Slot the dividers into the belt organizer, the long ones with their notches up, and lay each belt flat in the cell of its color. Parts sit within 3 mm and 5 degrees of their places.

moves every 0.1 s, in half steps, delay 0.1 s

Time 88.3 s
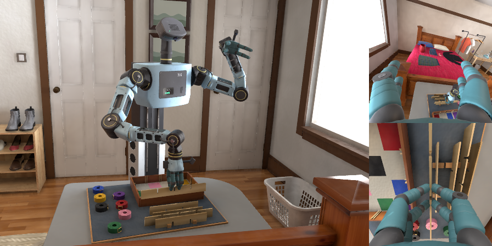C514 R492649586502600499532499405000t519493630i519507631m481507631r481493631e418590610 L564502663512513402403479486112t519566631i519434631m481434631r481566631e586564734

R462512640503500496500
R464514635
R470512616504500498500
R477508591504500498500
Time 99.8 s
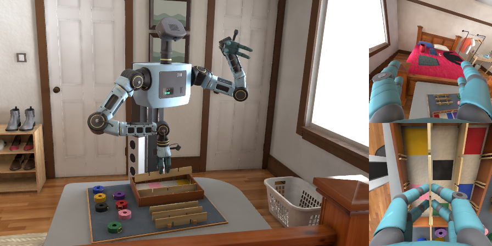C514 R479653633505600502531500405000t519493630i519506631m481506631r481493631e400592623 L565502663512513402403479486112t519566631i519434631m481434631r481566631e586564734

R498514500
R498514500
R494512501
R494512501498500500500
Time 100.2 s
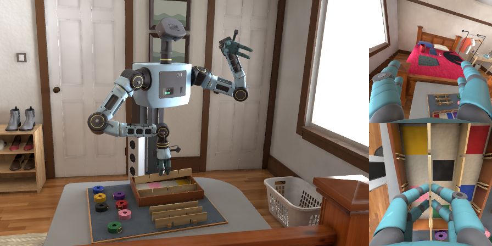C514 R479655633505600502531500405000t519493630i519506631m481506631r481493631e400592624 L565502663512513402403479486112t519566631i519434631m481434631r481566631e586564734

R496512500498500504500
R500512502497500506500
R502514502497500506500
R502514502
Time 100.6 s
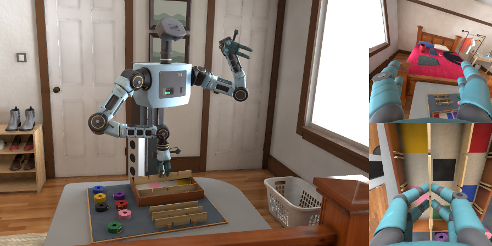C514 R479657633503600501531500405000t519492630i519506631m481506631r481493630e401593624 L565502663512513402403479485112t519566631i519434631m481434631r481566631e586564734

R502514502498500504500t500517491r500529480
R500514500
R500514502
R498514502
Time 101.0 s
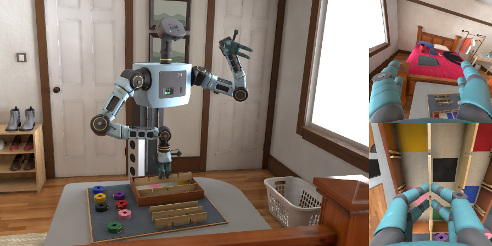C514 R479660633501600500531500405000t519493630i519506631m481506631r481493630e403595625 L564502663512513402403479485112t519566631i519434631m481434631r481566631e586564734

R498514502
R498514500
R498514500
R498514500
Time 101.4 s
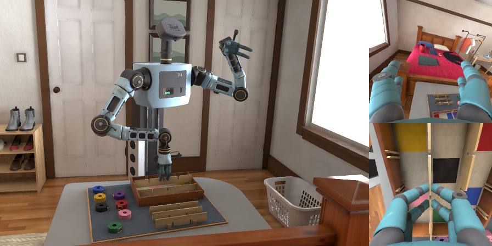C514 R479663633500600500531500405000t519493630i519506631m481506631r481493630e404596626 L565502663512513402403479486112t519566631i519434631m481434631r481566631e586564734

R498514502
R498514502
R498514500
R498510500
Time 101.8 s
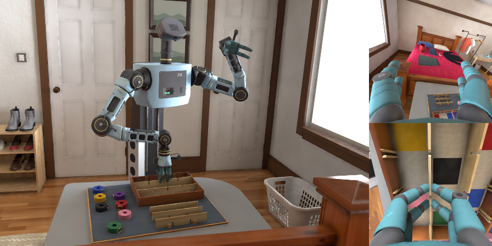C514 R479665633500600500531500405000t519493630i519506631m481506631r481493630e404596627 L565502663512513402403479486112t519566631i519434631m481434631r481566631e586564734

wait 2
Rt500515492i500475484m500474484r500527483
Rt500507497i500488494m500488494r500513494
Rt500499500i500501500m500501500r500499500
Rt500497500i500503500m500503500r500497500
hold
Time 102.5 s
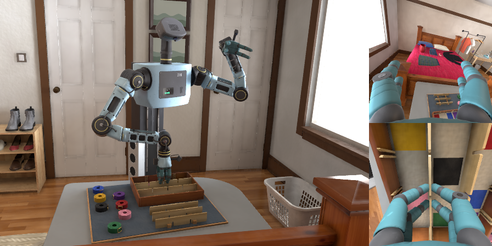C514 R479666633500600500531500405000t519492630i519507631m481508631r481492631e404596627 L565502663512513402403479486112t519566631i519434631m481434631r481566631e586564734

hold
hold
R500478502t500501500e499492488
R500448500
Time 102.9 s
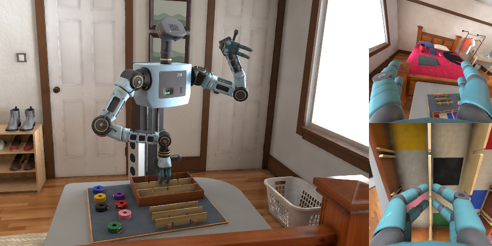C514 R479666633500600500531500405004t519490630i519510631m481510631r481490631e404596626 L565502663512513402403479486112t519566631i519434631m481434631r481566631e586564734

R503428490502500496500i500502500m500502500r500499500
R507428473503500492500t500499500
R515446444506500483500t500498501i500502500m500502500r500498500
R524468413509500475500i500502500m500502500
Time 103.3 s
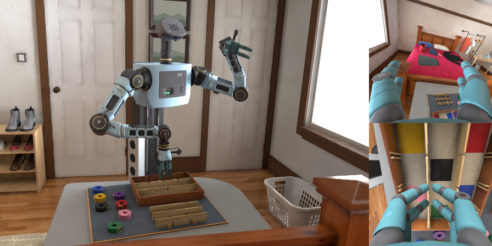C514 R480655629505600501531500405006t519489630i519511631m481511631r481489631e402592622 L565502663512513402403479486112t519566631i519434631m481434631r481566631e586564734

R531484388510500469500t500498501
R533490375512500464500
R535492371512500462500
R535492371512500462500
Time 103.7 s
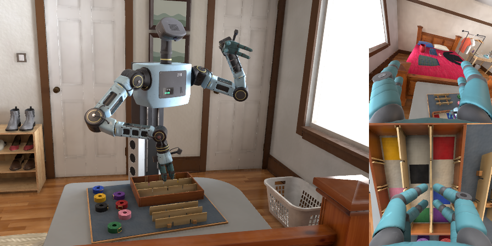C514 R486652610523597508532501405009t519488631i519512631m481513631r481488631e399585616 L565502663512513402403479486112t519566631i519434631m481434631r481566631e586564734

R535492373512500462500
R535494373510500463500
R534504377510500463500
R531516386510500465500
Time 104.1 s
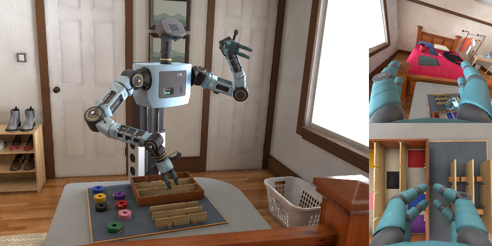C514 R492651591540590514532501405009t519488631i519513631m481513631r481488631e401584614 L564502663512513402403479485112t519566631i519434631m481434631r481566631e586564734

R524534413507500473500
R516548446504500483500
R507544475
hold
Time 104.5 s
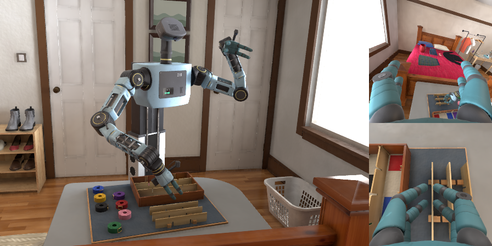C514 R496657577553583519532500405009t519488631i519513631m481513631r481488631e409589613 L565502663512513402403479485112t519566631i519434631m481434631r481566631e586564734

hold
hold
hold
hold
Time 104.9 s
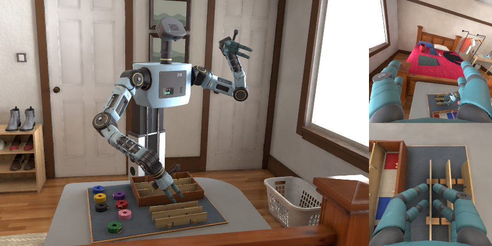C514 R496659576554582518532500405009t519488631i519513631m481513631r481488631e411590614 L564502663512513402403479485112t519566631i519434631m481434631r481566631e586564734

R498514502500502500500
R498528502
R498540502
R500544502
R500544502
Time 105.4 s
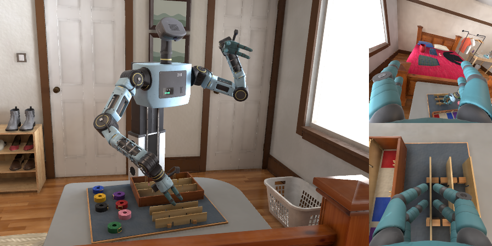C514 R496663576554582518532500405009t519488631i519513631m481513631r481488631e412592614 L564502663512513402403479485112t519566631i519434631m481434631r481566631e586564734

R500540502
R498528500
hold
hold
